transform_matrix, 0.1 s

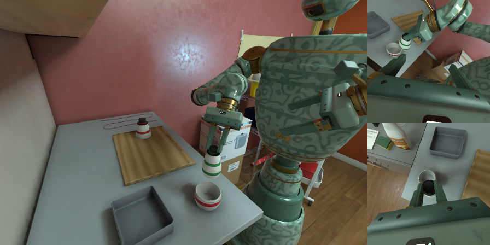R 494 -71 175, 53 20 -82, 36 -93 0, 27. L 372 69 295, 7 -83 -56, -92 -27 29, 110. Base. Camera 845 205 449, -58 -71 -41, -78 62 3
right matrix: 0.769 0.357 0.530 0.494 0.297 -0.934 0.199 -0.071 0.566 0.004 -0.824 0.175; gripper: 0.027
left matrix: 0.392 -0.918 0.068 0.372 -0.493 -0.271 -0.827 0.069 0.777 0.290 -0.559 0.295; gripper: 0.110
base: 0.000 0.000 0.000

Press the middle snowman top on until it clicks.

right matrix: 0.759 0.381 0.528 0.491 0.312 -0.924 0.219 -0.058 0.571 -0.001 -0.821 0.176; gripper: 0.016
left matrix: 0.392 -0.918 0.068 0.372 -0.493 -0.271 -0.827 0.068 0.777 0.291 -0.558 0.295
